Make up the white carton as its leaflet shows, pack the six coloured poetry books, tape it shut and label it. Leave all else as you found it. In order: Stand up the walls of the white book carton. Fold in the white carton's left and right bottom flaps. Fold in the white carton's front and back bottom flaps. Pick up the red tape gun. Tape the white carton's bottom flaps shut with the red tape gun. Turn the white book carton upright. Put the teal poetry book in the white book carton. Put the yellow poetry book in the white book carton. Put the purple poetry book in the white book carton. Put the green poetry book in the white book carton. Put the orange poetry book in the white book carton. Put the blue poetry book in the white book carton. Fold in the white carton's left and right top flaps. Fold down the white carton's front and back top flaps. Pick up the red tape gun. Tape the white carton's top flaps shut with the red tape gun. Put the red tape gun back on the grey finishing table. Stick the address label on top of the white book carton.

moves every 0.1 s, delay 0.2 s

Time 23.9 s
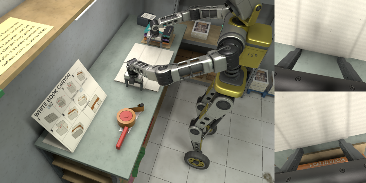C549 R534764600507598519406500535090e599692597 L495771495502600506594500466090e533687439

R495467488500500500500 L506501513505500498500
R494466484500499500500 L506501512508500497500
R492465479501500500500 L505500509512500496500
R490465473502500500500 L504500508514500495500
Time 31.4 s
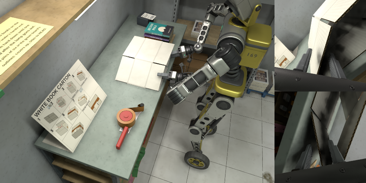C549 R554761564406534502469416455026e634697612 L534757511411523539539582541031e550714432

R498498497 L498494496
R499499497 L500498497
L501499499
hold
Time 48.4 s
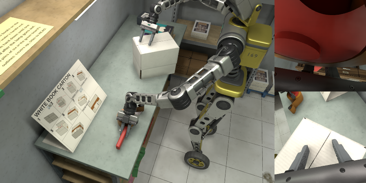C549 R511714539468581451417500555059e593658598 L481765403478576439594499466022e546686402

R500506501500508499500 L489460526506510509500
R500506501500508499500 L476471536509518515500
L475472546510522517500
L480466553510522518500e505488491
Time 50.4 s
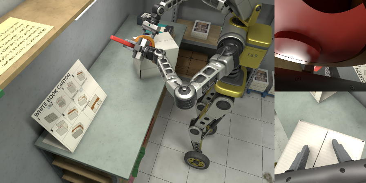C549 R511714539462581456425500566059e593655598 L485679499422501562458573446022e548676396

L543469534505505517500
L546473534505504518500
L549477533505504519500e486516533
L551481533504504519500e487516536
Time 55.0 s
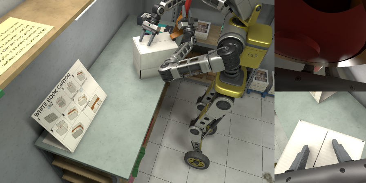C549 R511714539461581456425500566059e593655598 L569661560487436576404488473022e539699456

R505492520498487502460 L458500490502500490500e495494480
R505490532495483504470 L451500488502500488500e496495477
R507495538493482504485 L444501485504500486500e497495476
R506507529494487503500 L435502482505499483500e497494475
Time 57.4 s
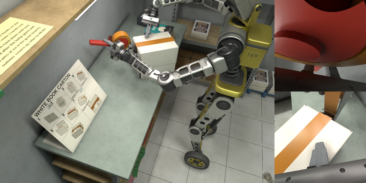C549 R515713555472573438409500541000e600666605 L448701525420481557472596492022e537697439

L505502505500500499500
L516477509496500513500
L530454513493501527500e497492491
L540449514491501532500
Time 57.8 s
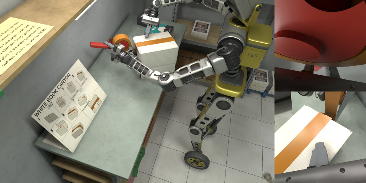C549 R515713555472573438409500541000e600666605 L451701526422475557463592489022e537698440

L545454515491500532500
L545464515492500529500
L540472512494500525500
L520484507497500513500
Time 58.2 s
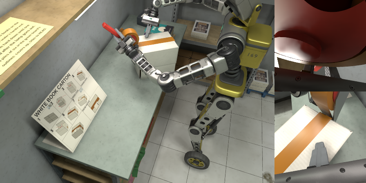C549 R515713555472573438409499541000e600667605 L470681532442449564423559478022e536695435

L496493500501500500500
L475494494504500490500
L466494491504500485500
L476496494503500489500
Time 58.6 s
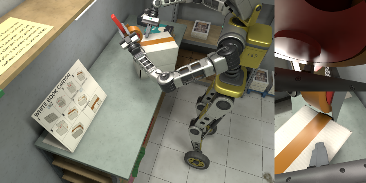C549 R515713555471573438409499541000e600667605 L473676533448444565417551477022e536694435

hold
L498500500
hold
hold
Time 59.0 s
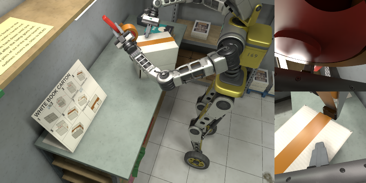C549 R515713555471573438409499541000e600667605 L465675531441449563424561479022e535692436

hold
L499501500
hold
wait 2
L500483482501501495500
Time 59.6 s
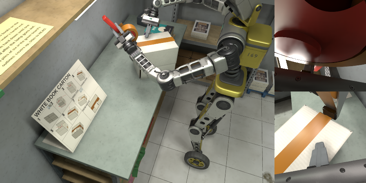C549 R515713555471573438409499541000e600667605 L465675531441449563424561479022e535692436

L502469464501500492500e503485458
L504476467498497492500
L505493481495495492500
L504501488494494491500
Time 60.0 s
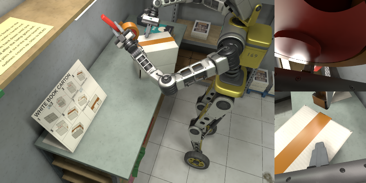C549 R515713555471573438409499541000e600667605 L466667520437453562429567478022e536689426

L505503487493493491500
L508506484492493491500
L510510483492493490500
L510511483492492489500
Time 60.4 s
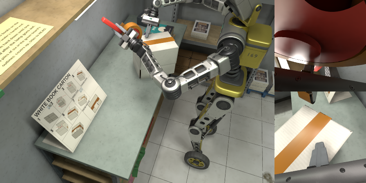C549 R515713555471573438409499541000e600667605 L469667514427468560440571464022e538685416

L510513481491491489500
L513521471487488486500
L514530460484485482500
L508537452485483480500
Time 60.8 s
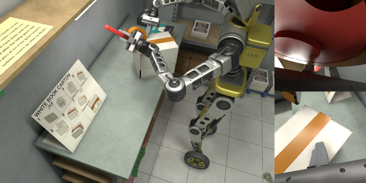C549 R515713555471573438409499541000e600667605 L475675503414493550461572443022e541676405

L498542449489482480500
L492544449492481481500
L489544449494481482500
L489543449495481483500
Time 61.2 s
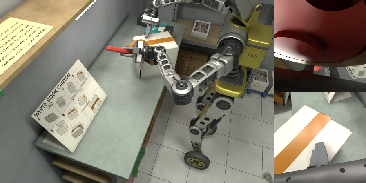C549 R515713555471573438409499541000e600667605 L476692480407527524499565424022e546673398

L490543449495481484500e504499495
L492543450495482484500e503498496
L494542450496483484500
L497542449496483484500
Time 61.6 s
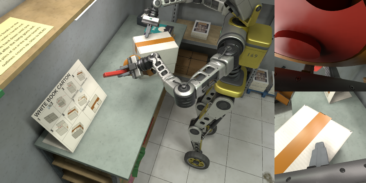C549 R515713555471573438409499541000e600667605 L472712458413549495535554423022e548673395

L500542449495482484500
L503540449495482484500
L507539450495482484500
L510538449495481484500
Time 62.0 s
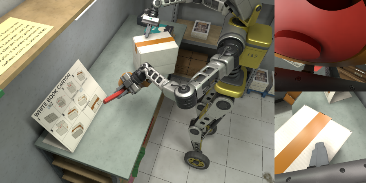C549 R515713555471573438409499541000e600667605 L471728437429565471562538431022e549674395

L513537450495480483500
L519534454495479482500
L522531460495480482500
L513532472497488489500
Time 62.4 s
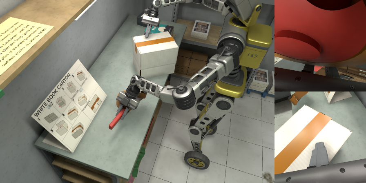C549 R515713555471573438409499541000e600667605 L478747412465576445589510456022e547678398

L501533484e496510509
L497527493501500499500
L498520499
L499516502
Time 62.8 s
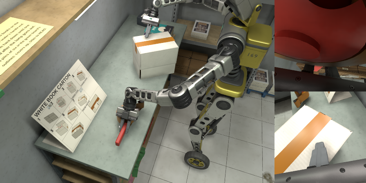C549 R515713555471573438409499541000e600666605 L480761403479576439594498466022e545683403

L499514501501500501538
L499509501
hold
hold
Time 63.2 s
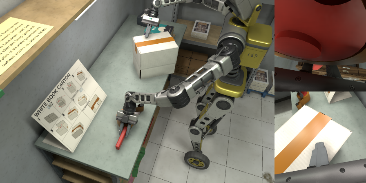C549 R515713555471573438409499541000e600666605 L480767403478576439594499466043e544686405

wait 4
L500500500
hold
hold
hold
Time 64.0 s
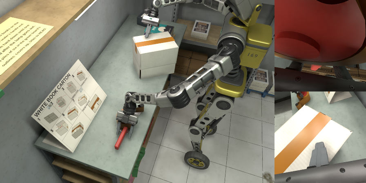C549 R515713555471573438409499541000e600666605 L480767403478577440594500466060e544686405

R500499504 L505477508500500500503
R501491508 L509455516500502501505
R502488512501498502500 L509461520500510506500
R503491515500496504500 L509479523500519511503
R502498518500495506500e505502505 L512490532500524514500
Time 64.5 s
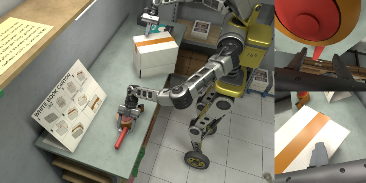C549 R515711559472574439408498540000e601665606 L483754409471576442591503459065e548680398

R502503520501493507500e505503504 L517492541500526515500
R502504521500493507500e507505504 L520491546500527515500
R503505521500493507500 L521492547501528515505
R503506520500493508500 L522492548501528515500
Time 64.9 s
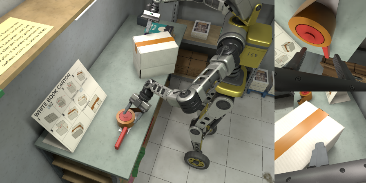C549 R516711567471571436406489531000e604667608 L490749425435565460566521428068e554678391

R503507519500493508500 L523490549501527516500e502504500
R503511516501492508500 L524490550501527516500
R503514512501492508500 L524490550501528516505
R504517509500492508500 L525491550500528515500
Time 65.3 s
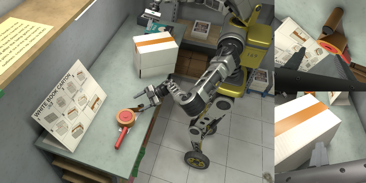C549 R518714576470568433405477520000e606671609 L501745447412547494524534409073e556680390

R505519506500493508500 L526490550500527516500
R505521503500493508500 L527489550501527516500
R504521501500493508500 L528489550501528516505e495510509
R504521499500493507500 L528489550501528516500e492509512
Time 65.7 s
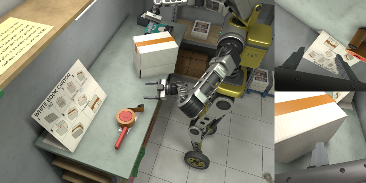C549 R520722579470564430407465509000e608677609 L513741469409525533477535409078e555686392

R503521498500493507500 L528490548501528516500
R502521497500493508500 L526492542500528516500
R500520497501493508500 L523495537500527515505
R498520496501493507500 L521501543501526514500e487508519
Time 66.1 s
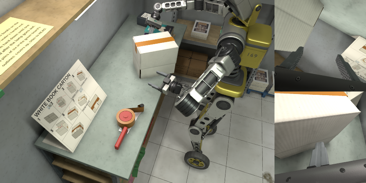C549 R521731578470561427410456500000e607682608 L524737488424507565438526426083e553689396

R496521495500494507500 L521507550501525514500e481514532
R494521494500494507500 L518513552501525515500e480515539
R494519494500494506500 L514517547500525514500e482512540
R496511496500496504500 L507512527500516508500e489506526
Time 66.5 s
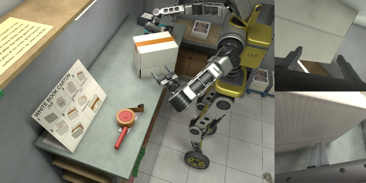C549 R520740576471558424416446490000e605688603 L534738508456492589410509457088e548693405

L502504508500505503503e496501509
hold
L500499500
hold
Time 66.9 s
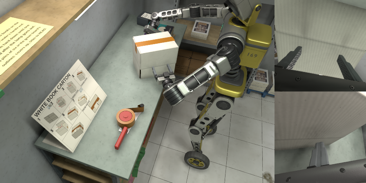C549 R519744575472557423420442486000e600691599 L537742518475488596403499475091e543697416

hold
hold
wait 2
R502499493 L497498508500500499500
R504499487501500500500 L494497515
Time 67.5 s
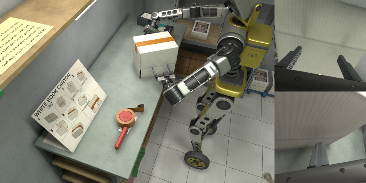C549 R519744575472557423420442486000e600691599 L537742518475488596403499474091e543696416

R505500487 L495498515
R504500490 L496499511
R502500493 L497499508500499500500
R502498492 L498498506500499499500
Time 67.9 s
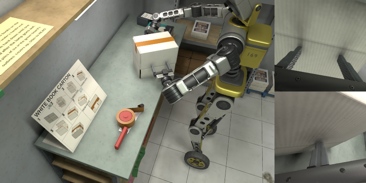C549 R520743570471558424420442486000e604691602 L535741524474488596403500474091e542697420

R502492490e500494504 L498491506501500496500
R502484490 L498482506503500492500
R502477490 L497473505505500485500
R502474490 L497470505507500478500
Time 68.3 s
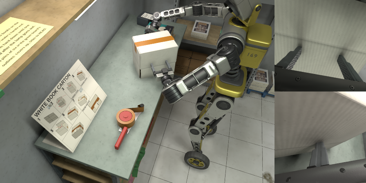C549 R520740571470559425420442487000e606688604 L535738524473489596404507474091e541696418

R501475490 L496472505509499473500
R501480490498497499500 L496477505510499469500e498492497
R501485489 L495483504511499467500e498494499
R501490489 L495488504511499466500
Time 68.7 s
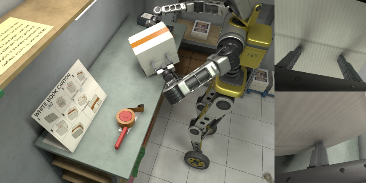C549 R520730571470559425420442486000e607685606 L534729524469490595412541475091e541693414

R500495488498496500500 L496493504512499465500
R499498488 L496498504512499464500
R499500487499496499500 L496499503512498463500
R499500487499496499500 L497499503513498462500e500502501
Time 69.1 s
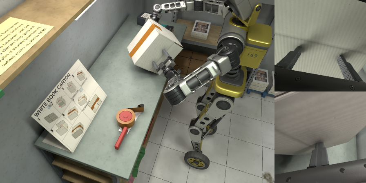C549 R519726570472558424420442485000e606683607 L533726523463495593447583484091e542691412

R499500487498496500500 L497500503514498461500
R498501487498496500500 L497500504514498462500
R499501487 L497499504513498462500
R499501487499496499500 L497499504514498462500e501500499
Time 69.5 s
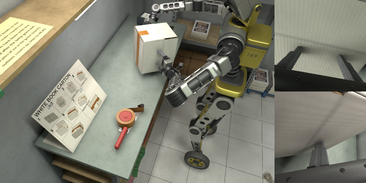C549 R518726569473558423420442483000e603683604 L533727522459503591511599502091e544692409

R500501487 L498499504514498463500
R500502488498496499500 L498500504514498464500
R501505488 L499502505513498465500
R501509489 L498506505513498466500
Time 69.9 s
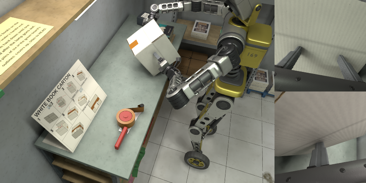C549 R516726568475558423421442482000e601683603 L533728521460510591563575520091e546692407

R502515489 L498511505513499468500e503509503
R502520489499497499500 L498516505513499469500e502511505
R502524490 L498521506511498472500
R502527490 L498524506509498476500
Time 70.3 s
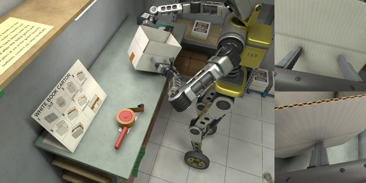C549 R516731567475558423421442482000e600684601 L534733521465513593589536529091e547694406

R503524490 L498521505507499483500
R503519490 L498516505505499490500
R502512492 L498509503
R501508495 L499503501501499499500
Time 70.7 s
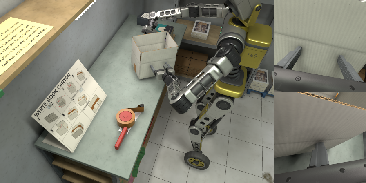C549 R516741567476559423421442481000e597690596 L534744522468513594595501532091e550701408

R499505501 L501501496
R497503506 L503501491
R497500506
L501500497
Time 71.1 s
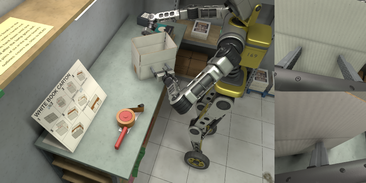C549 R516743568478558422421442480000e595691594 L534745520468512594595499533091e550701407

hold
hold
R500497505504502500510 L496497495499494498500
R500495510508504499500e512489519 L491493490497488496500
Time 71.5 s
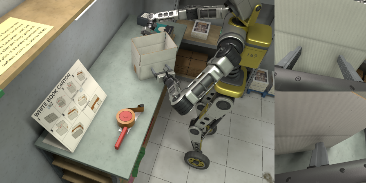C549 R515743569478558421421442480000e593691592 L535745519468513594594499533091e551700406

R500494512509505499500e511486519 L490492488497486496500
R499494512509506498510 L490493487497485495500
R499492517512508497500 L486492484496480493500
R498489522516510497510 L483491482494474492503e495498504
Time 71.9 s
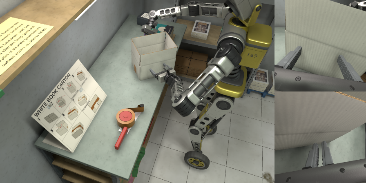C549 R515741573474568431418447479020e598685599 L531742514450519585586495551091e553699403

R497487523518511497500 L484492481493472491500e493502511
R496488522518511497510 L485494481493472490500e493507516
R495489521518510497500 L484494481494472490500e492509520
R494488521518510497510 L484493480494472490500e492509523
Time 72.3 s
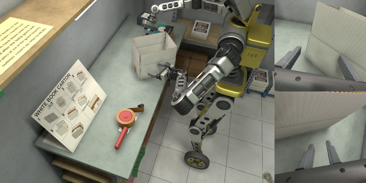C549 R514736582469582453413455480040e602678605 L524739507427533560562492578094e551699405

R496487522518511497500 L485492480494471490500e491510527
R499488523517511498511 L487492481493472491504
R502490522514511502500 L490491484493476491500
R504492521509511507509 L492491487493484491500
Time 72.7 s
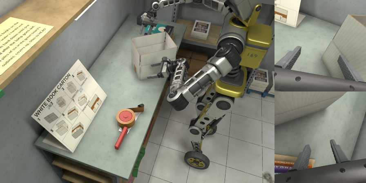C549 R512731592467593482408464483061e601667606 L518736498416549522522494597094e548703414

R506493519505510513500 L494492493493502492500
R507493516502509517510 L495493498494520494500
R509494515501509519500 L497494499494528494500
R511495516501509519510 L499494500494529494500e503467464
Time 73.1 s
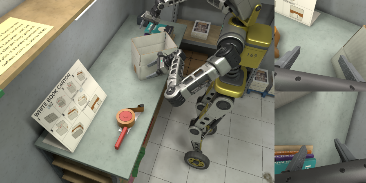C549 R514728601453588500412453493080e608662610 L515732493421561508513504599098e545703420

R513495516500508519500 L499494501495529494500e505465467
R514495517500508519510 L500495501494529493500
R514494517501509519500 L501495500494529493500
R513494517501509519505 L501495499494528494500
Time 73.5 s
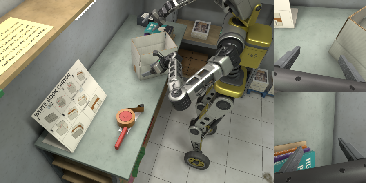C549 R520725608430571509429430503100e623663618 L514730493437570534555510583098e546689404

R511494514501507516500 L502495499496523495500
R509495511501505512505 L502497500497517496500
R507496510501505510500 L501498499497515497500
R507497509500504509500 L501498499497515497500
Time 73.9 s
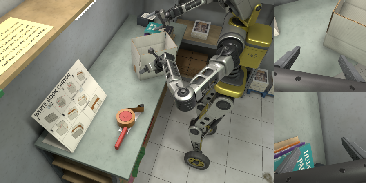C549 R526722614415549519452413509110e639673620 L515727493461578549584509553098e549678395

R504498505500502505500 L501497499497514497500
L502497499497514497500
L501497499496514497500
R500500500 L501497499496515496503
